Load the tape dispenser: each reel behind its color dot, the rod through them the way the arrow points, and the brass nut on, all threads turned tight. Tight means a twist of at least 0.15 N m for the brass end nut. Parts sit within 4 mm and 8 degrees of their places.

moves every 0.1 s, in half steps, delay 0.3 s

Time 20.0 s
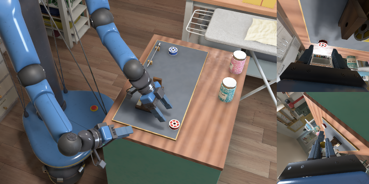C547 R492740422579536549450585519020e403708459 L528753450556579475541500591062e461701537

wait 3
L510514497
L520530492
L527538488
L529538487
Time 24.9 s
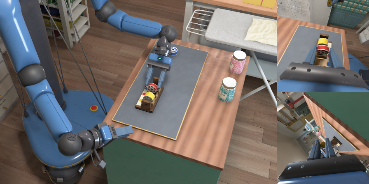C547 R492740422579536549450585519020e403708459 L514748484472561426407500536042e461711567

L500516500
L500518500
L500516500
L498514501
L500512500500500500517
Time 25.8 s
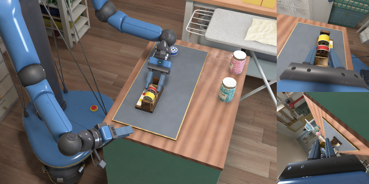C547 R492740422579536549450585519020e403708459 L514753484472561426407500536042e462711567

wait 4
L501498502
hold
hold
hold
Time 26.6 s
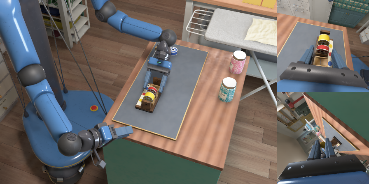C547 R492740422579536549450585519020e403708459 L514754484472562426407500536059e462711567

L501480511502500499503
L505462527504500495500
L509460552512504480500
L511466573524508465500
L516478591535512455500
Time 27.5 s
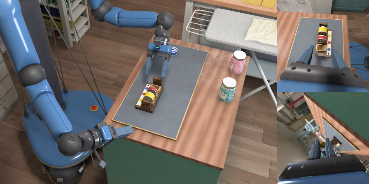C547 R492740422579536549450585519020e403708459 L518745501486578439411516542062e456713572

L521512604547522452500
L522516602551522455500
L524518596554524456500
L523518592555524458500
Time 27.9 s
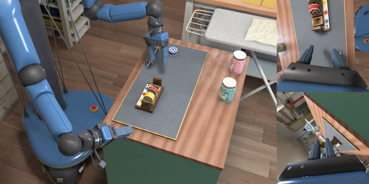C547 R492740422579536549450585519020e403708459 L522746524513594467428532562062e446714577

L522518585555522459500
L521518570551520464500
L521516552546516471500
L518512534534512480500
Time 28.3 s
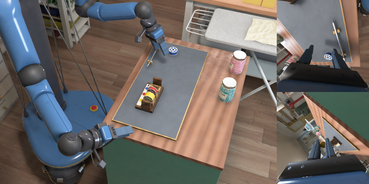C547 R492740422579536549450585519020e403708459 L528750547545589503453521586062e432714584

L511508517522508486500
L506504506512504493500
hold
hold
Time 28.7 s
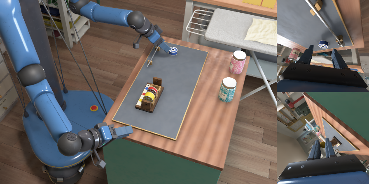C547 R492740422579536549450585519020e403708459 L533752557563575521465503594062e428713587

L498500501
hold
hold
hold
L512514505
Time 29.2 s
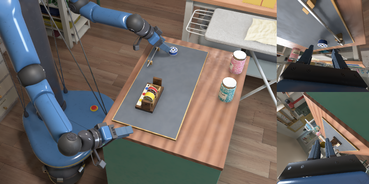C547 R492740422579536549450585519020e403708459 L533753558564573523466500594062e428713587

L525528509
L532536510
L532538513
L526530511
L517520507
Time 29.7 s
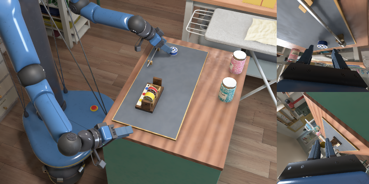C547 R492740422579536549450585519020e403708459 L536756559564573523466500594062e429714586

L508510503499500498500
hold
hold
L500498500
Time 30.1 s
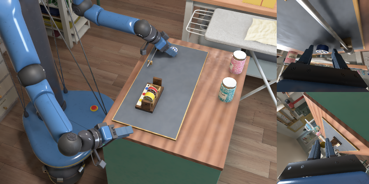C547 R492740422579536549450585519020e403708459 L541763561564573523466500594062e433714583

hold
hold
L500498500500500500478
hold
L502500499
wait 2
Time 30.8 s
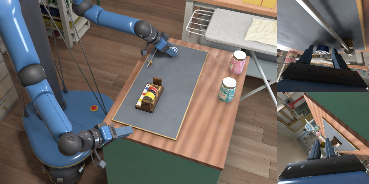C547 R492740422579536549450585519020e403708459 L542763561565573523466500594062e433714583

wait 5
L499488498
L498468496498498501500
L493446483488494507500
L488426464473486512500
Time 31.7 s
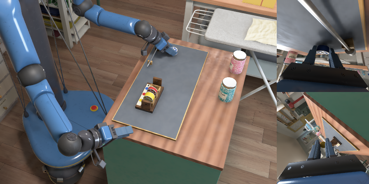C547 R492740422579536549450585519020e403708459 L542763561565573523466500594042e433714583

L481422442459478517500
L475428423450472524500
L470438409446470531500
L466450398446472535500
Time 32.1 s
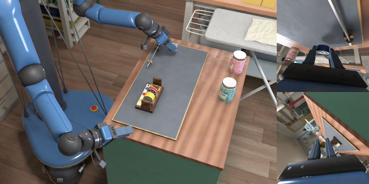C547 R492740422579536549450585519020e403708459 L540752557560578519461508592042e435714582

L466462393448472539500
L465472392449474540500
L464482393453476543500
L462492393455478547500
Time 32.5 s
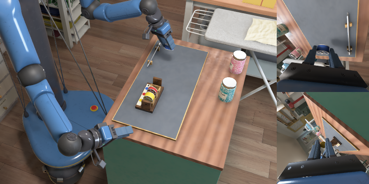C547 R492740422579536549450585519020e403708459 L533737534537593492436531570042e449714575

L463506395456482550500
L466518401459484551500
L470532414464488548500
L476546433469492544500
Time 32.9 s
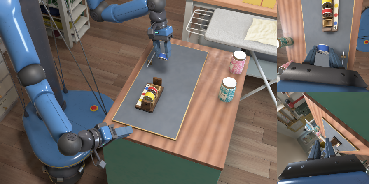C547 R492740422579536549450585519020e403708459 L526734514512594467417528549042e456713570

L483550455477496534500
L491546478488498520500
L496532493494498510500
L499514498
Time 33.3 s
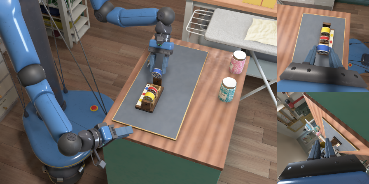C547 R492740422579536549450585519020e403708459 L519741495484581444407507536042e461711568

hold
L500500500
hold
hold
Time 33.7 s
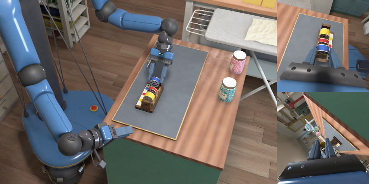C547 R492740422579536549450585519020e403708459 L518748492477576439406499535042e462711567

hold
L498508501
L498516501
L500518500
L500516500
L500514500
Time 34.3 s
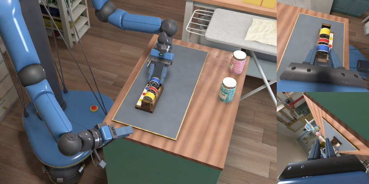C547 R492740422579536549450585519020e403708459 L517750492477576439406500535042e462711567

L498514501500500500517
L500508500
L500502500
hold
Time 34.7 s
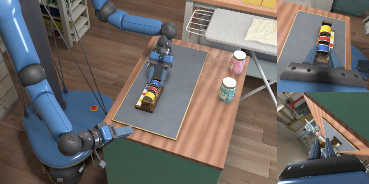C547 R492740422579536549450585519020e403708459 L517754492477576439406500535042e461711567

hold
hold
hold
hold
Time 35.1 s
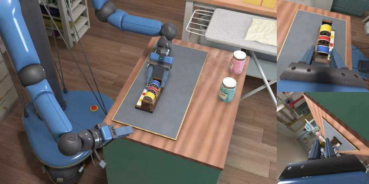C547 R492740422579536549450585519020e403708459 L517754492477576439406500535059e462711567

L502480508500500500472
L503460519499500498500
L505446543500500496500
L505442570503500492500
L506450589503498489500
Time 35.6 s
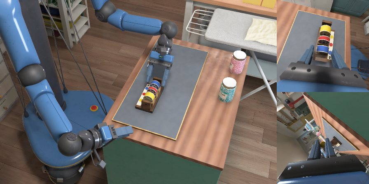C547 R492740422579536549450585519020e403708459 L518751493477576439406500535059e461711568

L508464602504498486500
L508478609506500486500
L507488612506500486500
L506496614507498487500
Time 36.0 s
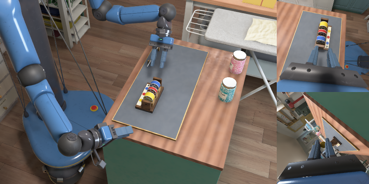C547 R492740422579536549450585519020e403708459 L520739513485579440406507534031e456713574

L506502614509498486500
L508510613509498486500
L508516613509498486500
L508520613511498487500
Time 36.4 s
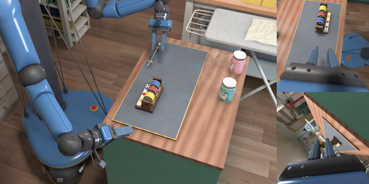C547 R492740422579536549450585519020e403708459 L521738538494583444407516533031e449714579

L508528613511498487500
L506536605513498491500
L505542595515500494500
L504542563512500496500
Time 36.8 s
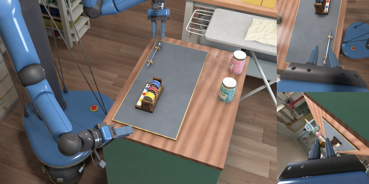C547 R492740422579536549450585519020e403708459 L523741559503586449408522533031e446714580

L504536534509498495500
L503522514
hold
L500502500
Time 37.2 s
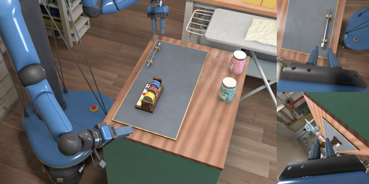C547 R492740422579536549450585519020e403708459 L524750577508590456409524534031e445714581

hold
hold
hold
L501514493
L503530485
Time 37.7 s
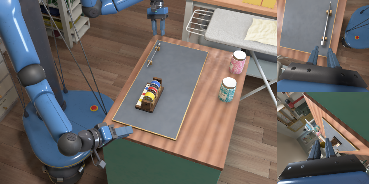C547 R492740422579536549450585519020e403708459 L525751577508590457409524534031e444714581

L504540482
L502540483
L501532486
L502522487
L501512493
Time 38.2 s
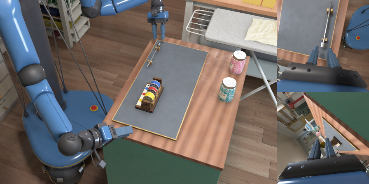C547 R492740422579536549450585519020e403708459 L525757574508590457409524534031e444714580

hold
hold
hold
hold
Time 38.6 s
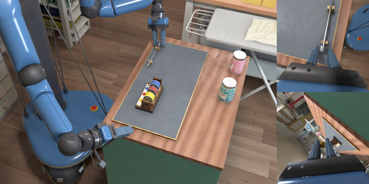C547 R492740422579536549450585519020e403708459 L525763572508590457409524534031e443714580

L501500502500500500469
hold
hold
hold
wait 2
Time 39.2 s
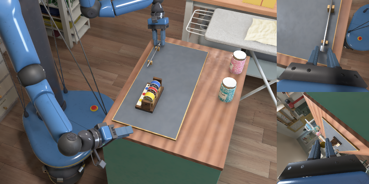C547 R492740422579536549450585519020e403708459 L526763572508590457409524534023e443714580

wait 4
R503502505 L504490495
R507508517 L509474486
R510512527 L520464469500500500500
R510514531 L531468447
R510514531 L541476431
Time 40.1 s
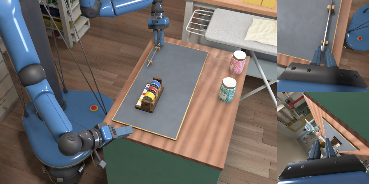C547 R493741422579536549450585519020e403708459 L526762572508590457409524534018e443714580

R510514528501500497500 L544488420
R510512528 L537496424
R509514529 L525498435
R510512531 L512500451
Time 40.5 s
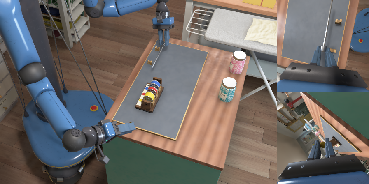C547 R495744429579536549450585519020e402710464 L533755559508590458409524535018e451714580

R511512530 L500500466
R510514531 L495498482
R509514529
R510512528
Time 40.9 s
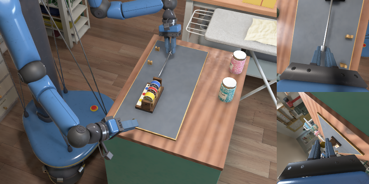C547 R498747436580535549451585519020e401711468 L538755545508590458409524535018e454713578

R511512530 L500500500
R510514531
R509514529
R510512528
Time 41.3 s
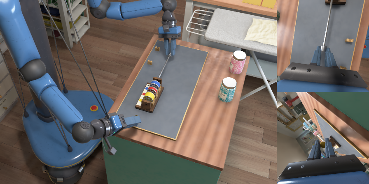C547 R500750442580535549451585519020e400712471 L537755544508590457409524534018e454713578

R511512530
R510512531498500501500
R509510529
R507506521
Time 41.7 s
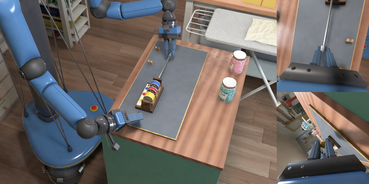C547 R503754449580535549451585519020e400712473 L537755544508590457409524534018e454713578

hold
hold
R500498500
hold
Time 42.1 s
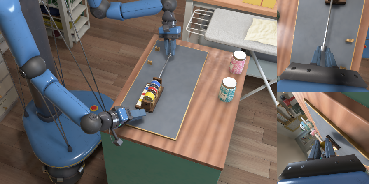C547 R504756454580536549451585519020e399713475 L537755544508590457409524534018e454713578

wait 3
L497498495
L496498488
L493500483
L492500481
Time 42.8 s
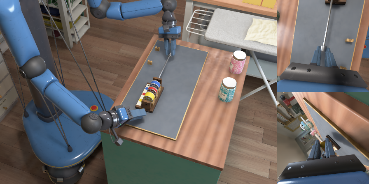C547 R504755454580536549451585519020e399713475 L537755544508590457409524534018e454713578

L492498481
L493498483
L496500488
L498500496
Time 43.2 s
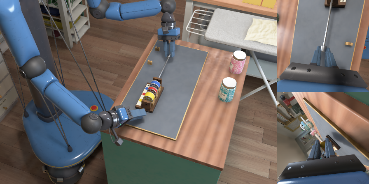C547 R504755454580536549451585519020e399713475 L536755540508590458409524534018e453714577

hold
hold
hold
R503500510 L492498481
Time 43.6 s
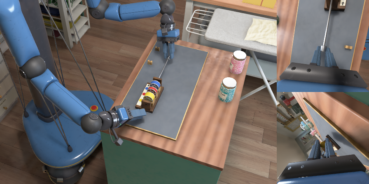C547 R504755454580536549451585519020e399713475 L535755538508590457409524534018e453714577

R507500517 L486498460
R507500517 L480500449
R505500513 L477500444
R502498512 L477498440
R502498512 L477498440
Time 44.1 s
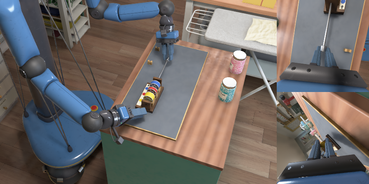C547 R506756457580536549451585519020e399713476 L533755532508590458409524535018e452714576

L477498440
L479498443
L484498452
L486500465
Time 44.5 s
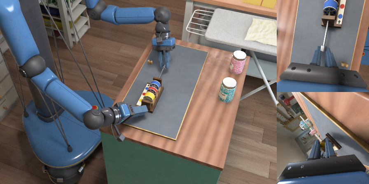C547 R506756459580536549450585519020e398713477 L528755519508590458409524534018e451714575

L488500473
L490498476
L491498478
L492500480
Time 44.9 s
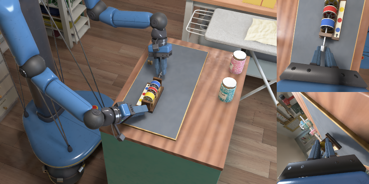C547 R506756459580536549451585519020e398713477 L524755510508590458409524534018e451714573

L495500487
hold
L500498500
hold
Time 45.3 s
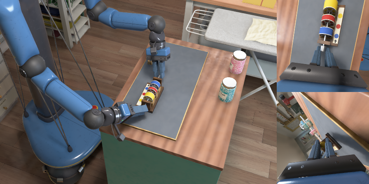C547 R506756459580536549451585519020e398713477 L522755505508590458409524534018e451714572

hold
R502500504
R503500505
R504498507
R502498508
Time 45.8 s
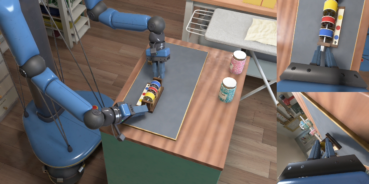C547 R506756459580536549451585519020e398713477 L522755505508590457409524534018e451714572

R502498508
R502500508501500502500 L500498500499500498500
R500500504507500517500 L500498500496500488500
R499502503511500535500 L499498498492500480500
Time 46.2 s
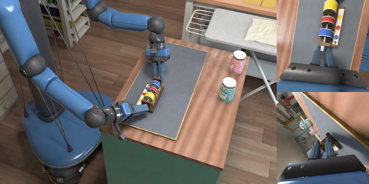C547 R507756460580536549451585519020e398713477 L522755505508590457409524534018e451714572

R499502503516500548500 L499500498490500472500
R497502504522500559500 L501498497486500465500
R497502504525500568500 L501498497483500459500
R496504505528502574500 L501498497484500457500
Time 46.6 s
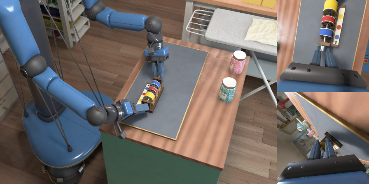C547 R507756461574543551440577522020e400713476 L523755505515588455411532533018e447714575

R496504505528502575500 L501498497483502455500
R496502505528500574500 L501496497483502455500
R496500505526500570500 L499496498485502458500
R496500505524502562500 L499496498485502463500
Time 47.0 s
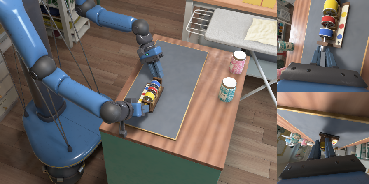C547 R506756461543565563410528534020e417706466 L523755505543572445428564527018e432714586

R497500504517502550500 L499496498489502470500
R497500504512500536500 L499496498492500480500
R497498504510500527500 L499498498494500485500
R497498504506502515500 L499498498495500491500
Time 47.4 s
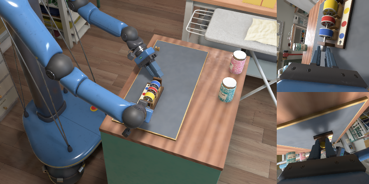C547 R506756462511565575409476534020e436692456 L523755505561549438451585519018e426713591

hold
hold
R501500502500500500511 L500498500500500500510
hold
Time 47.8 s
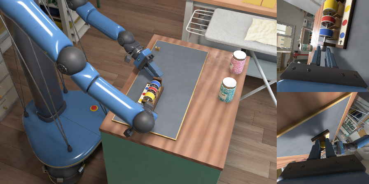C547 R505756462501561579414460532020e443683452 L523755505565541436459590516018e425712592

R501500502498500496500 L499500498502500504500
R500502500491500487500 L499500498504502512500
R500502500486500478500 L500500500505502522500
R500500500484498474500 L500500500508502528500
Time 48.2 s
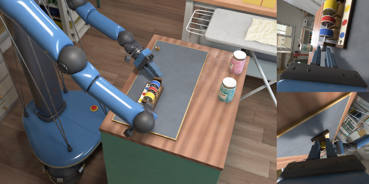C547 R505756462501561579414460532031e443684453 L523755505565541436458590516018e425712592

R502502499480498466500 L500502500511502535500
R504504498474500455500 L502504499513502543500
R504502498469500451500 L500504500514504549500
R505500497466500443500 L498504501516504557500
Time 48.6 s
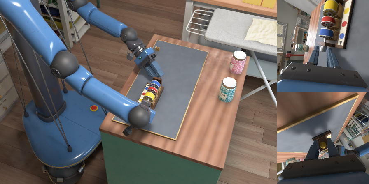C547 R505756462509568573409475534031e434694458 L523755504557553437447582520028e427713590

R508500498461504435500 L496506502519502571500
R508498498457506428500 L496506500522502581500
R509496495458508425500 L494506501524502584500
R510496497460510424500 L493504504525502586500
